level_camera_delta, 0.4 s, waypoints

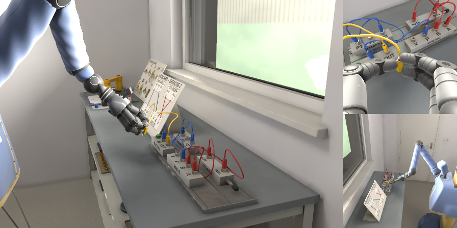R -107 395 1238, 74 66 -7, -18 10 -98, 4, tips 0 -15 159, 15 9 160, -15 14 162. Base. Camera 538, 0 27 96, 100 1 0

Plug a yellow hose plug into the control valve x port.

R572504432489484463496t500520487i500485491m500480489 B500500500
